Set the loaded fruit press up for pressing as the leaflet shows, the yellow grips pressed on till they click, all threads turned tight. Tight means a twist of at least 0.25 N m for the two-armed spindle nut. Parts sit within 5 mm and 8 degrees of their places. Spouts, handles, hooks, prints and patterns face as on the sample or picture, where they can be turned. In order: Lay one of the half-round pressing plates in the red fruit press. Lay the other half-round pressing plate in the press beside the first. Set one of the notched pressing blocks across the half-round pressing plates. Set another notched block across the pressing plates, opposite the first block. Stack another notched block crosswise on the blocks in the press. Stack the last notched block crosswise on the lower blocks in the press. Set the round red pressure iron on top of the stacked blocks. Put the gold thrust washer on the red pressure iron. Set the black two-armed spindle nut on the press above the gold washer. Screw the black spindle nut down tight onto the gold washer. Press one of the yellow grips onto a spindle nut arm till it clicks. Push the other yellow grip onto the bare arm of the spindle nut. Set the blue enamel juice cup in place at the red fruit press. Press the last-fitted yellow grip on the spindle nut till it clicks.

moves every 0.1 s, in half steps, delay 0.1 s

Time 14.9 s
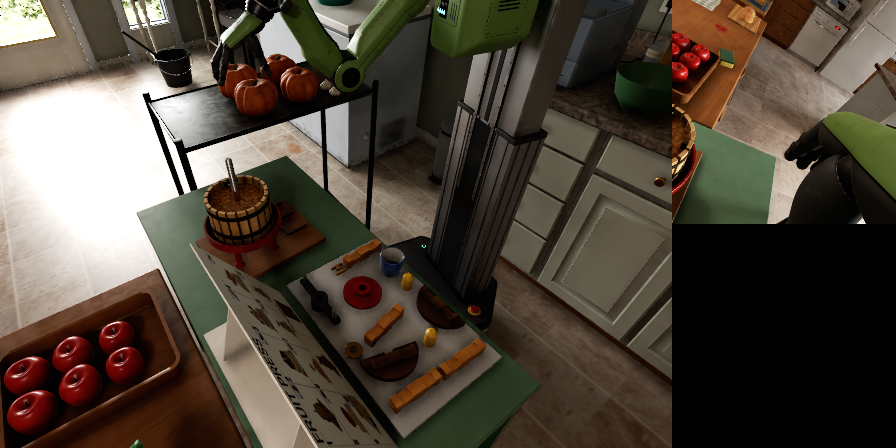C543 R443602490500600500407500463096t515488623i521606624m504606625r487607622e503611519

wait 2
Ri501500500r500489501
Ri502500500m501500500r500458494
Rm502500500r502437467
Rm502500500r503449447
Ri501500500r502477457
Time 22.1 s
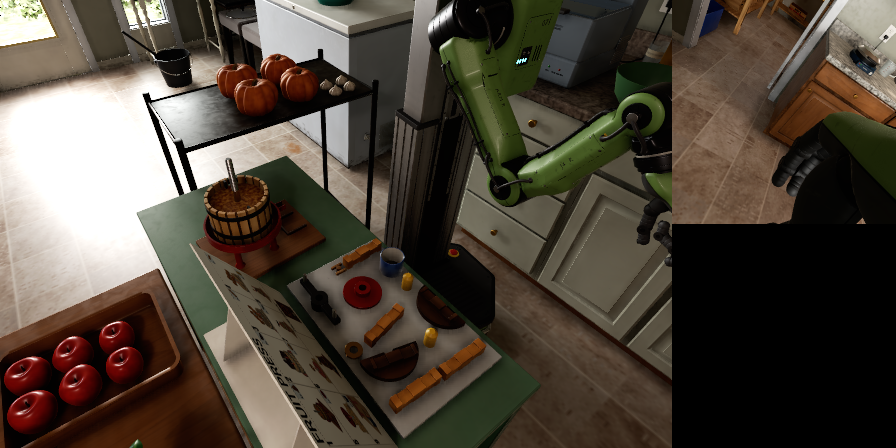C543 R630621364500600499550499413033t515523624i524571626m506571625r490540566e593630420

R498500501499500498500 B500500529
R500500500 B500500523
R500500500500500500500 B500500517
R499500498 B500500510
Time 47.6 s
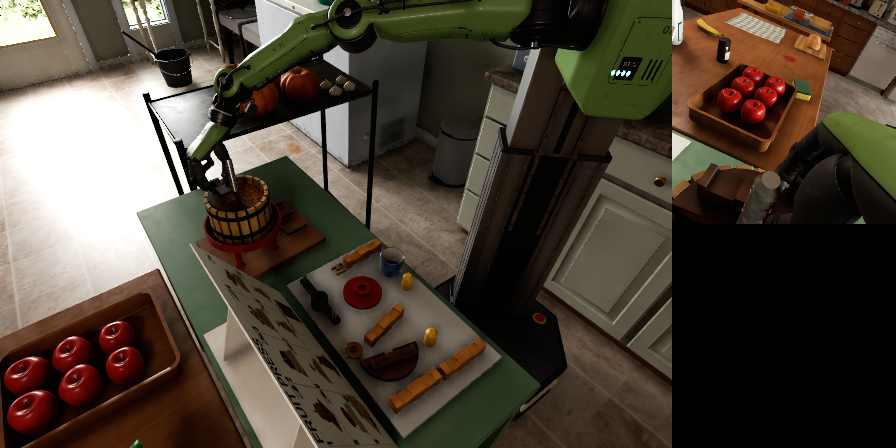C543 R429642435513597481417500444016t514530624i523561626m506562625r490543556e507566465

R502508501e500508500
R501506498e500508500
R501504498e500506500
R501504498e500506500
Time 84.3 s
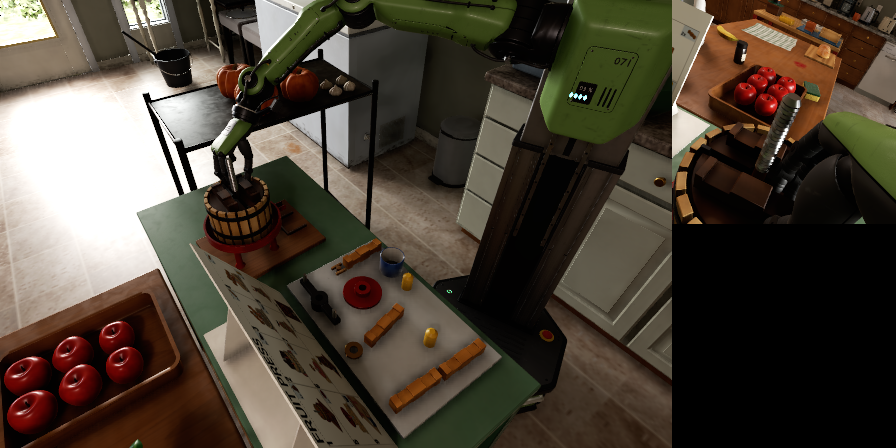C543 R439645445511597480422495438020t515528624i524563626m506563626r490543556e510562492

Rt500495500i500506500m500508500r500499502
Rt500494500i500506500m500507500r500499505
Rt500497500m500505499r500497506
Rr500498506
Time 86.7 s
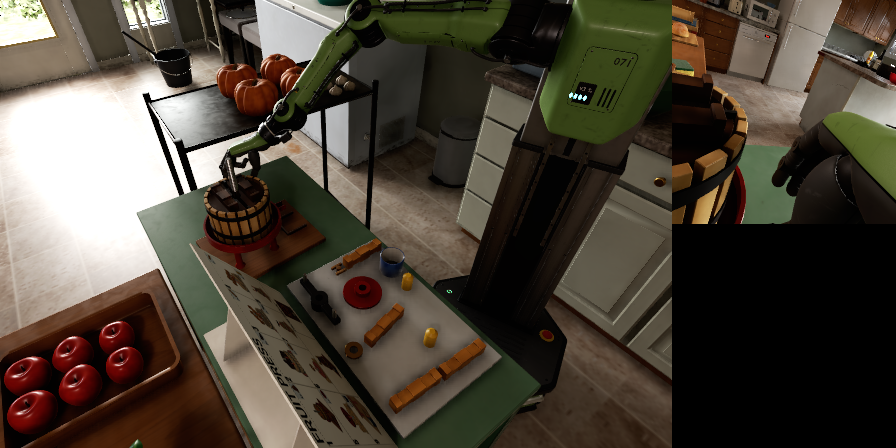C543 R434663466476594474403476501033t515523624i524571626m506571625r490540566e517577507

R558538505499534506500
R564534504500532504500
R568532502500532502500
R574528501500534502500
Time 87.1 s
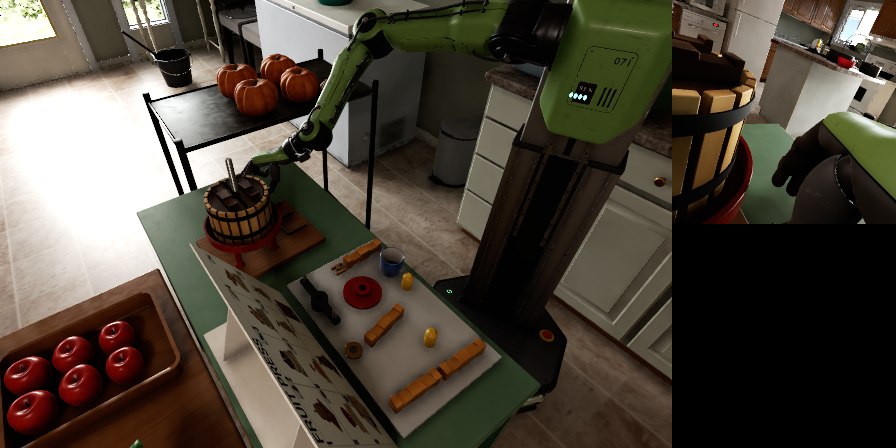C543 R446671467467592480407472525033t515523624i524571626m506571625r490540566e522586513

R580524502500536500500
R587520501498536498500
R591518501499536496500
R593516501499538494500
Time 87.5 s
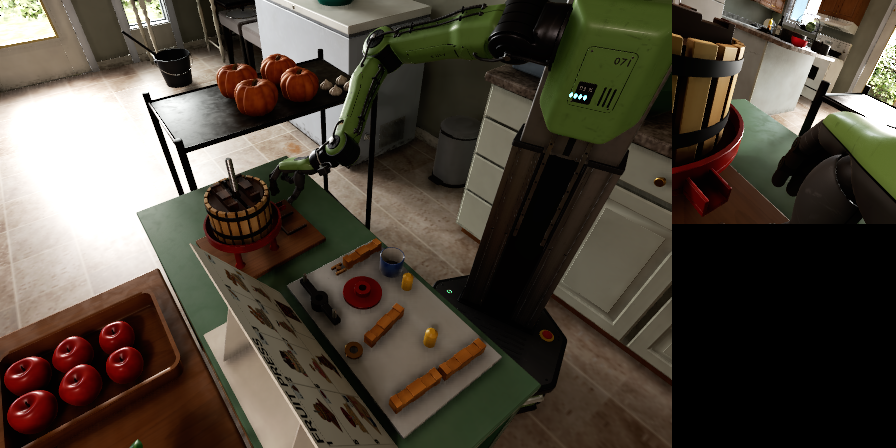C543 R463675467464592488416473548033t515523624i524571626m506571625r490540566e529597516

R593514501499538492500
R593512499497538492500
R595510500497538490500
R595508500497538490500
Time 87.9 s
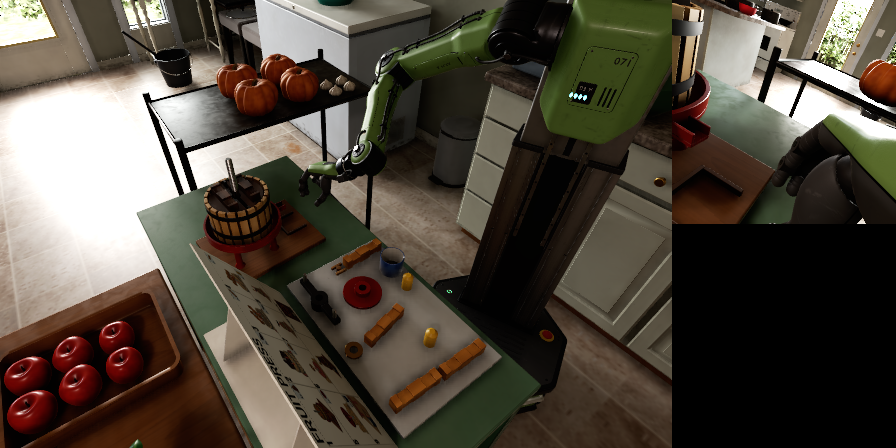C543 R482678468466594496431478569033t515523624i524571626m506571625r490540566e538610517

R593506498498536488500
R585506497500532488500
R569504495499526490500
R549502496499518492500
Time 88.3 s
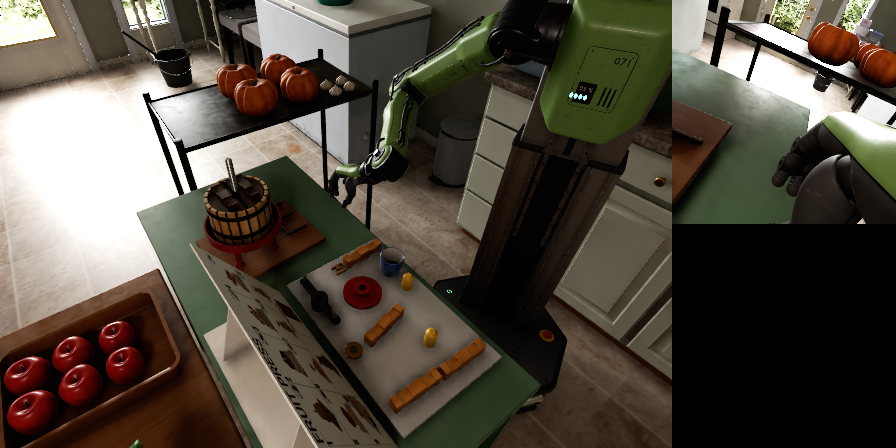C543 R501679468474596502448484584033t515523624i524571626m506571625r490540566e548623515

R525500497
hold
hold
hold
R500496500
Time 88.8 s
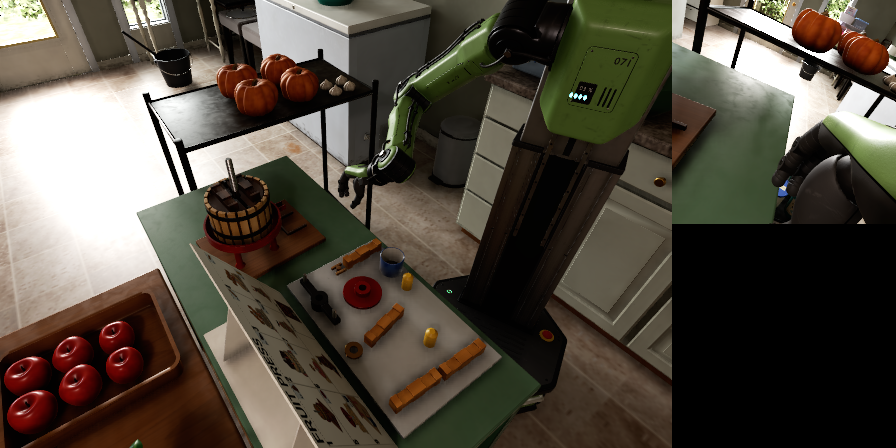C543 R506679467476597503453486587033t515523624i524571626m506571625r490540566e551627513

R500484500e500486498
R500470500e500470498
R500458500e500458500
R500448502e498454500
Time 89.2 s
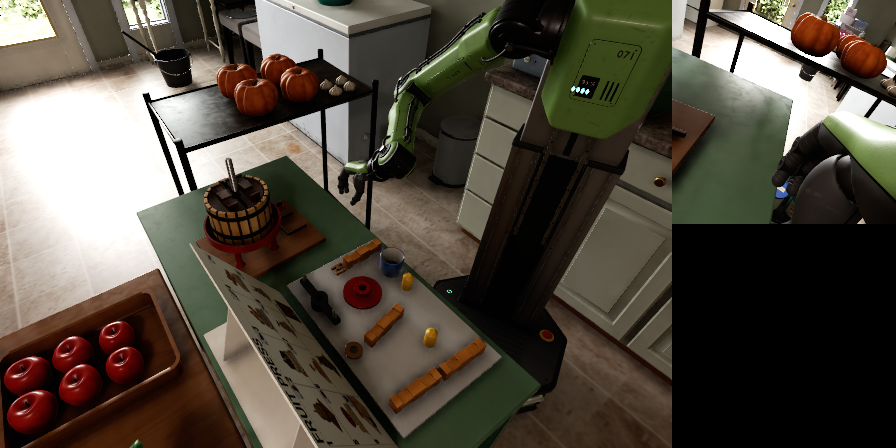C543 R506675467476597503453486587033t515523624i524571626m506571625r490540566e551624513

R500442502e496450500
R500448502e498452500
R500452502e500454500
R500452500e498454500
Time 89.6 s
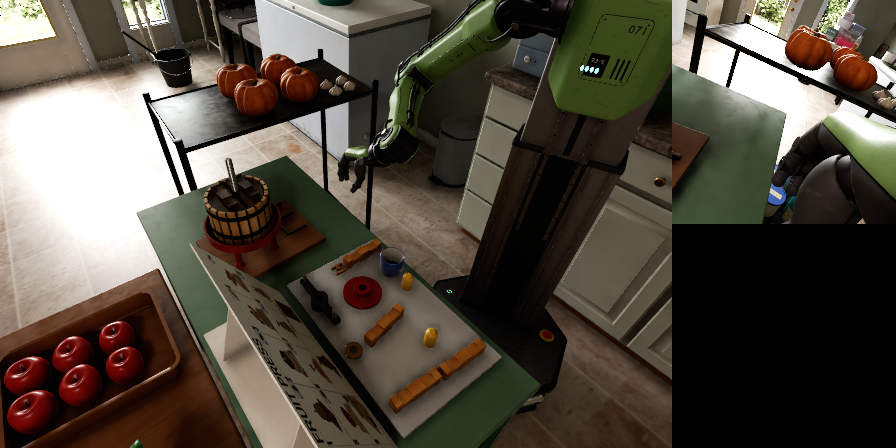C543 R506664467476597503453485587033t515523624i524571626m506571625r490540566e551614513

R500452500e498454498
R500452500e498454500
R500452502e500454500
R500452502e500454500
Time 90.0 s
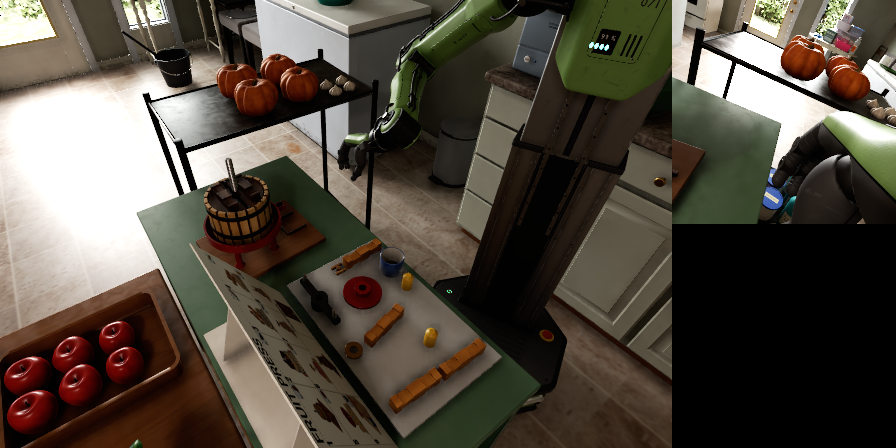C543 R506654467476597503453485587033t515523624i524571626m506571625r490540566e551604513

R500452502e498454500
R500452500e500454500
R500456500e500456498
R500468500e504462499
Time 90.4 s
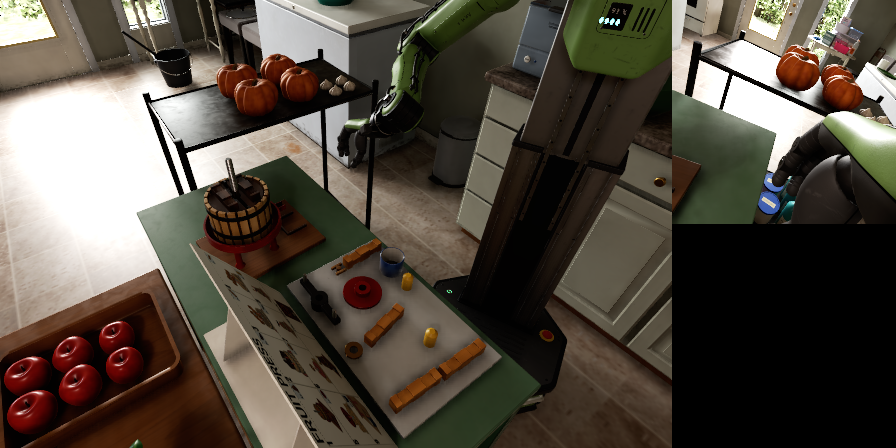C543 R506644467476597503453485587033t515523624i524571626m506571625r490540566e551594513

R500482502e502476498
hold
hold
hold
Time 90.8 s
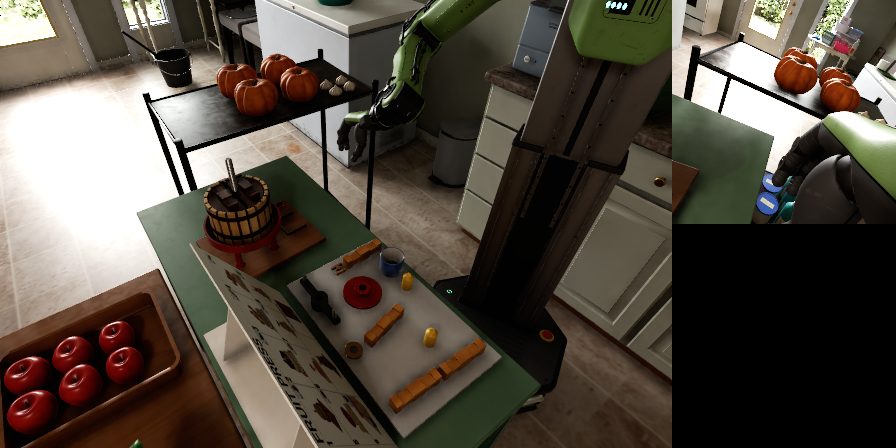C543 R506641468477597503453486587033t515523624i524571626m506571625r490540566e552588513

hold
hold
B500500506
B500500517
B500500531
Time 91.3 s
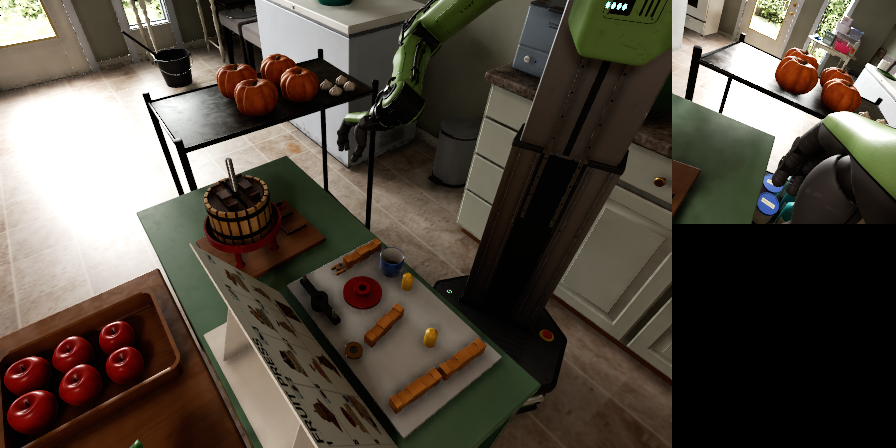C543 R506641466476597503452486587033t515523624i524571626m506571625r490540566e551588513

R499500496 B500500543
B500500554
B500500563
B500500570
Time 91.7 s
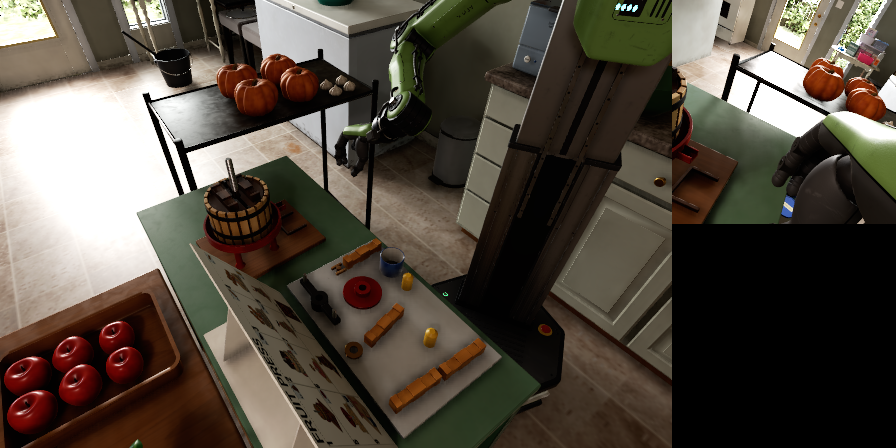C543 R505641449476597499441486580033t515523624i524571626m506571625r490540566e545588503

B500500575
R501498498 B500500580
B500500581
B500500580
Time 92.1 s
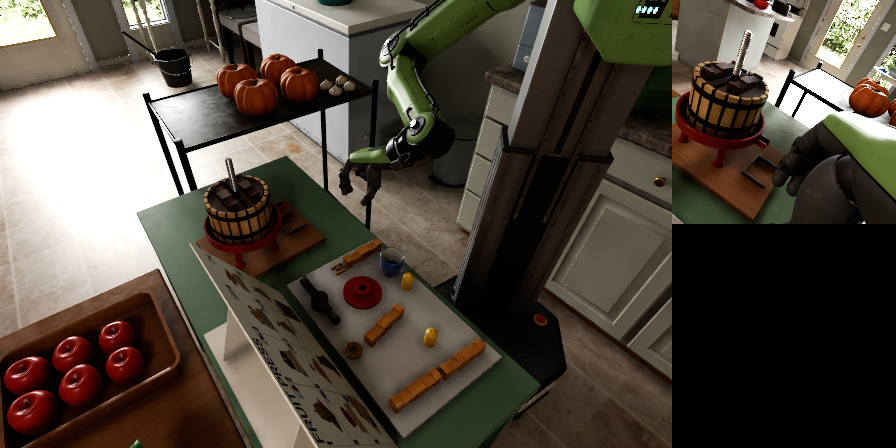C543 R509641421477597494425486565033t515523624i524571626m506571625r490540566e537588483

B500500578
B500500573
R502500501 B500500566
B500500558
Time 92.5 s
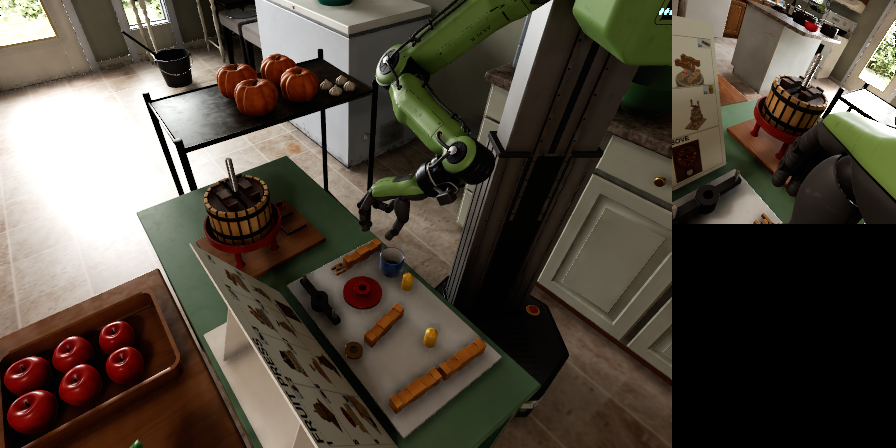C543 R520641394479597489413486547033t515523624i524571626m506571625r490540566e533588460

B500500548
B500500537
R500500503 B500500524
B500500511
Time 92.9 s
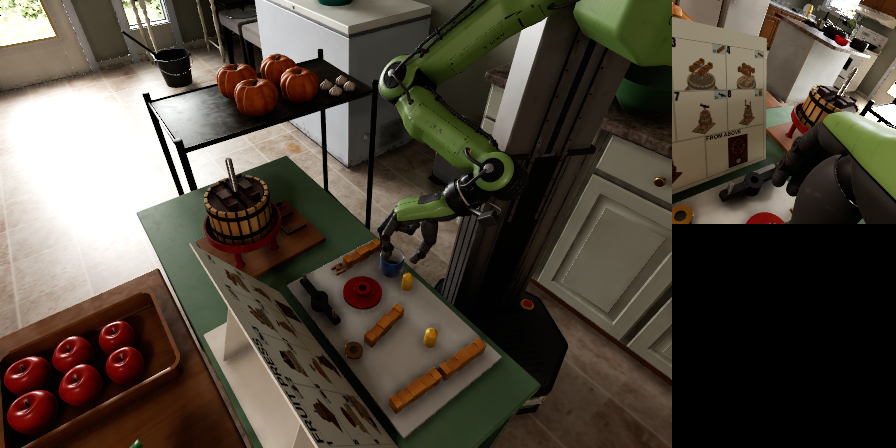C543 R529641379480597487407486535033t515523624i524571626m506571625r490540566e534588445

hold
hold
hold
R500500500
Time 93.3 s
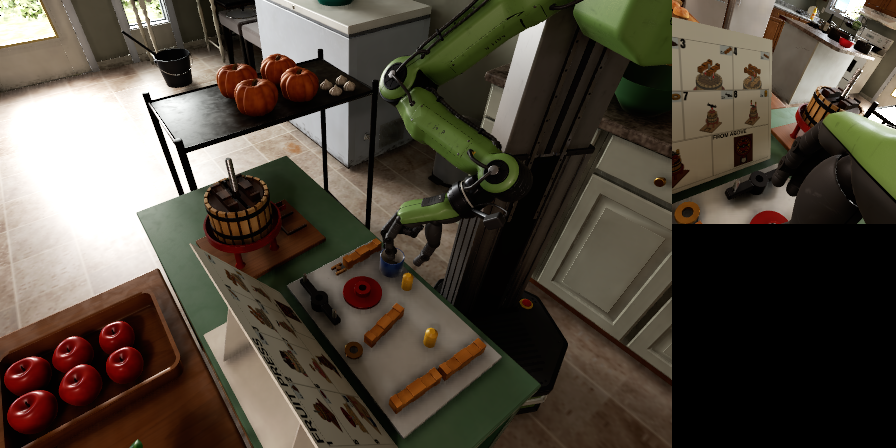C543 R530641379481597486407486534033t515523624i524571626m506571625r490540566e534588443

hold
hold
R500510500499504499500
R499522501500508497500
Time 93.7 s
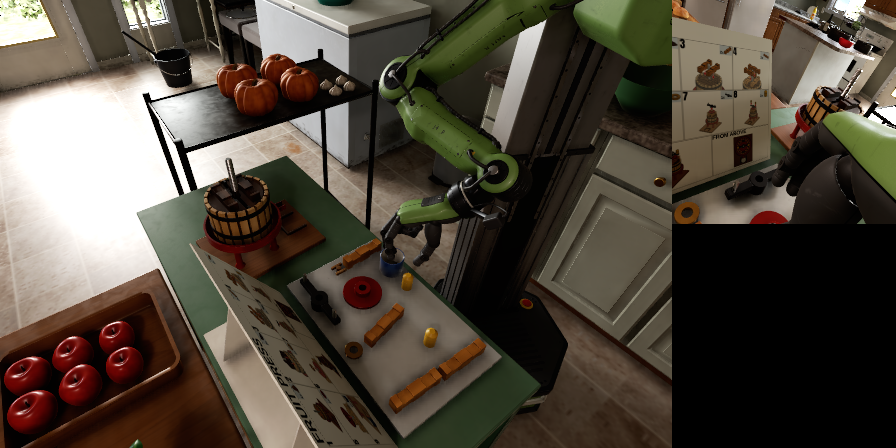C543 R530641379480597486407486534033t515523624i524571626m506571625r490540566e534588443

R499538501500514494500
R500550500500520494500
R499566499501526492500
R500580500501530492500
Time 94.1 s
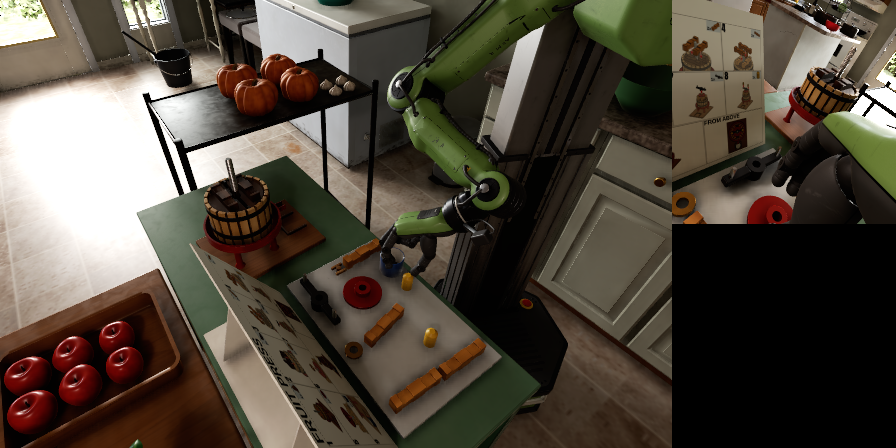C543 R529650379483598489411490545033t515523624i524571626m506571625r490540566e538593443

R499582501502532493500
R500576500502530496500
R500562500502524496500
R501546501500516497500
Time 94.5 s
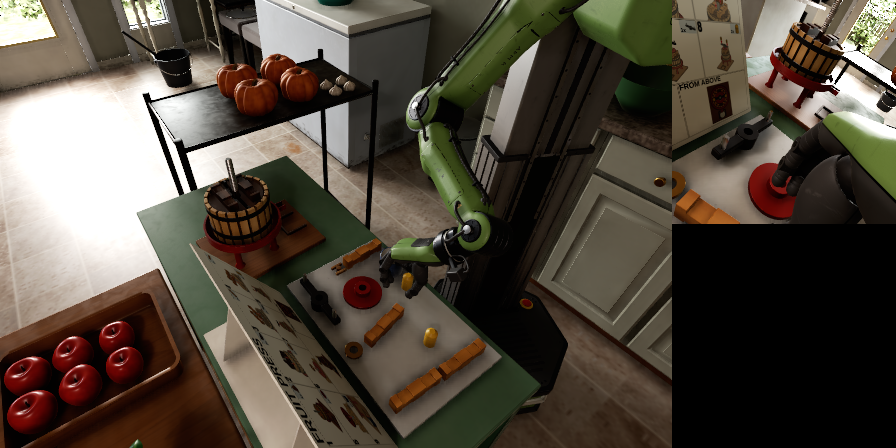C543 R529666379485599493423493563033t515523624i524571626m506571625r490540566e548601437

R501524501499508499500
R501508501
hold
hold
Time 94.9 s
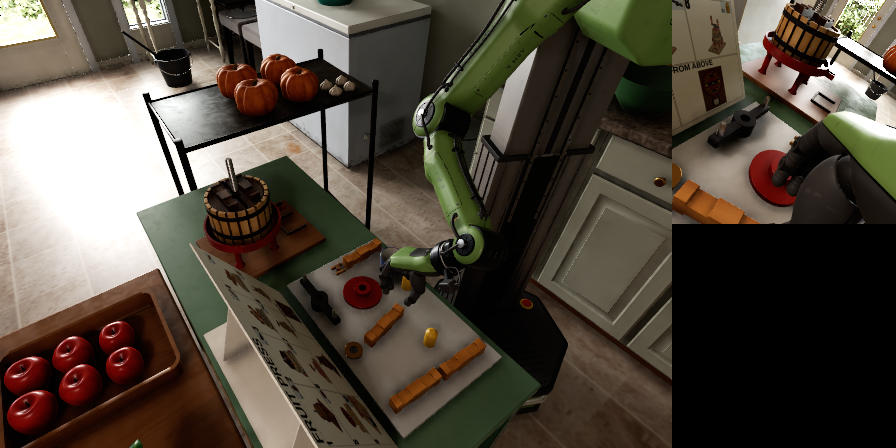C543 R529671379486599494426494567033t515523624i524571626m506571625r490540566e551603435

R500514500501502499500
R500530500500502497500
R500546500498502494500
R500554500498502494500
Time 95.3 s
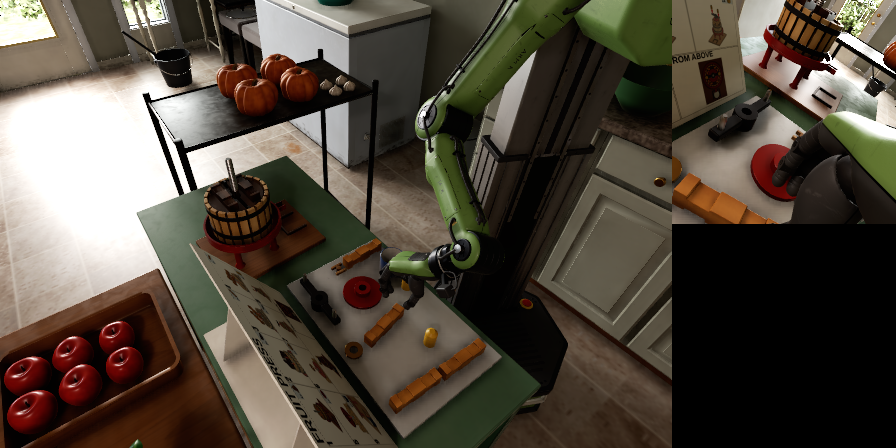C543 R529675379488599494427495568033t515523624i524571626m506571625r490540566e552604434

R500550500499502493500
R500540500
R500528500499500496500
R500520500
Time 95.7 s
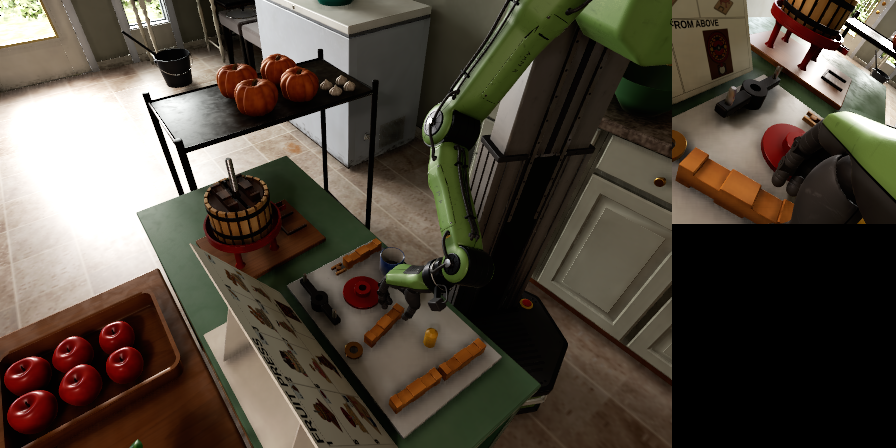C543 R529685379492599494427498569033t515523624i524571626m506571625r490540566e556606432

hold
R500502500
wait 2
Rt500505500i500493500m500495500
hold
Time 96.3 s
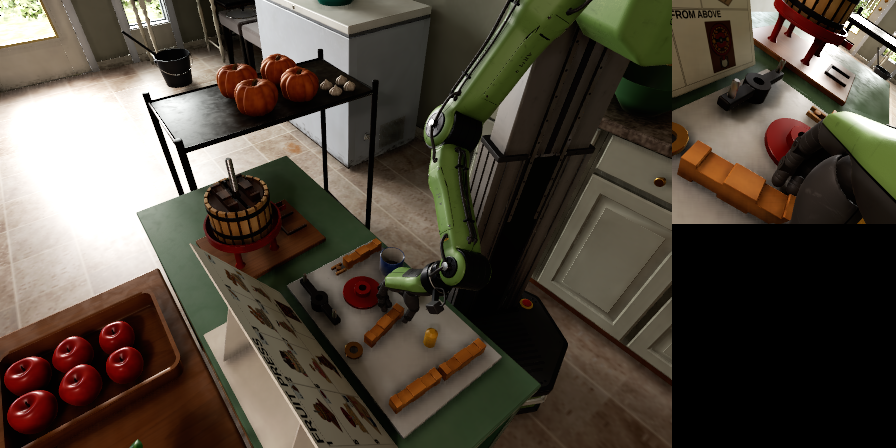C543 R529687379493599493427499569033t515523624i524570626m506571625r490540566e556606431

Rt500505500i500493499m500495500
Rt500505500i500493499m500495500
Rt500504500i500494500m500495500
Rt500499500i500501500m500495500
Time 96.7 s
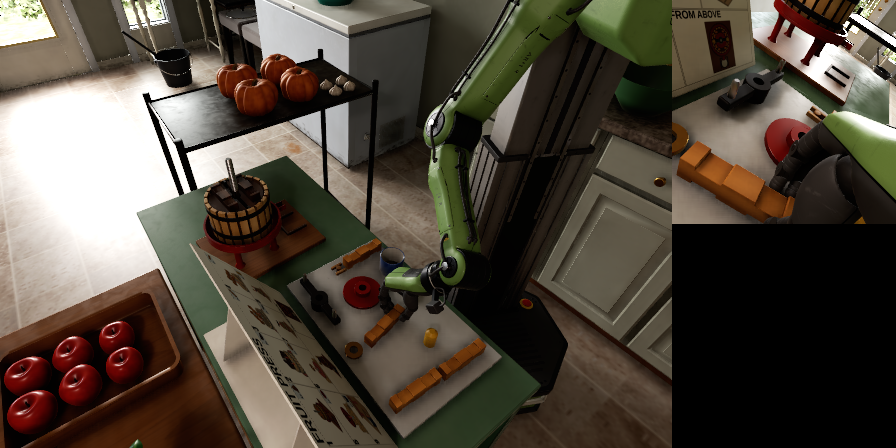C543 R529687379493599493427499569020t515528625i524562626m506564625r490540566e556606431

Rt500499500i500501500m500498500
Rt501512497i499494498m500497498r500500499
Rt502523493i498488496m500493496r500500497
Rt503529490i498486495m499489495
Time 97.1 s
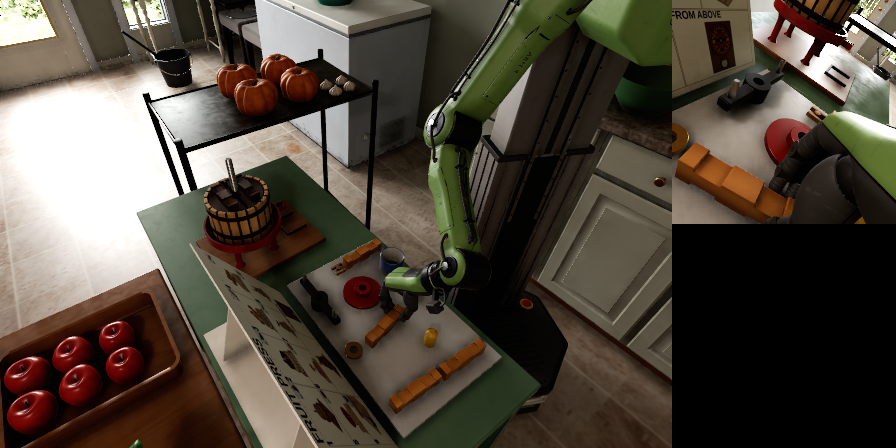C543 R529687379493599493427499569018t515529625i524562626m506562625r490540566e556606431

Rt503526490i498486495r500500497
Rr500500497
hold
Rt503525491r500500497
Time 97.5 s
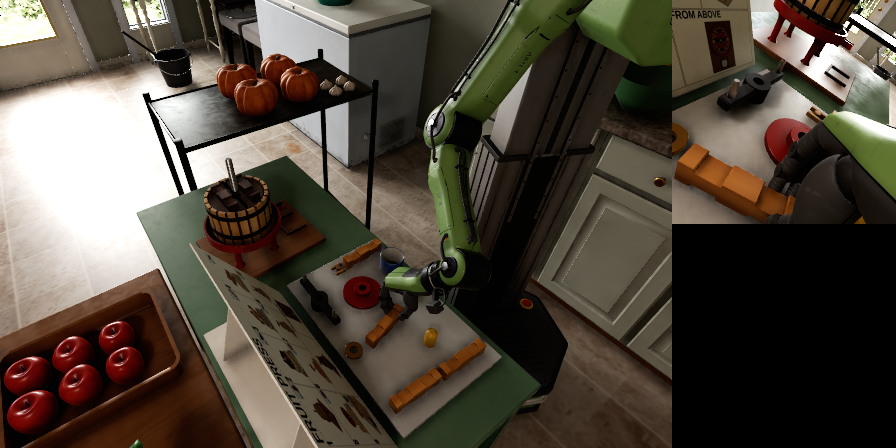C543 R529687379493599493427499569016t515530624i524561625m506562625r490540562e556606431

hold
R500492500r500501497
R500480500500498503500
R500460500501496504500
R501438499502492506500r500501498
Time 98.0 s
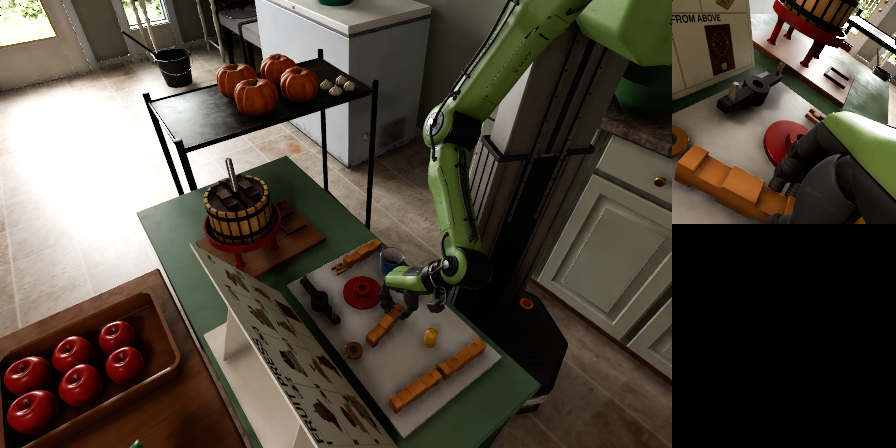C543 R529685379492599493427499568016t514530624i524561625m506562625r490541558e556606432

R498422486501488507500
R491416463502484506500
R481418439504482504500
R478424424503480503500
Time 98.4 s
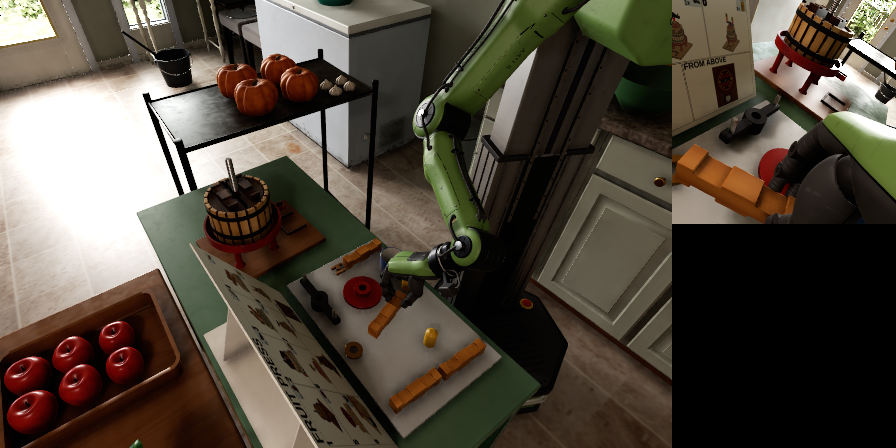C543 R528670376488599493422495562016t514530624i524561625m506562625r490542556e550603434

R475428418501480501500
R474430419501482501500
R472428420503484500500
R474430419503484500500
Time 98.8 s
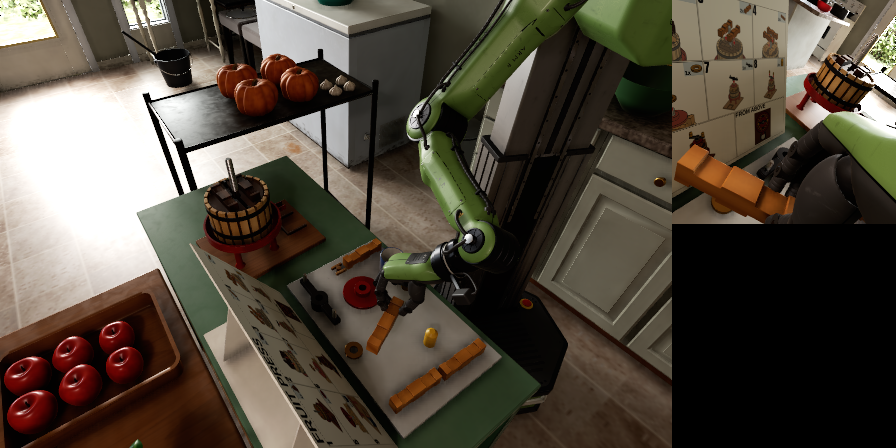C543 R523655360487599493414492551016t514530624i524561625m506562625r490542556e546599423

R474432419500482500500
R476434422499482499500
R477438432499486499500
R483450448499490499500
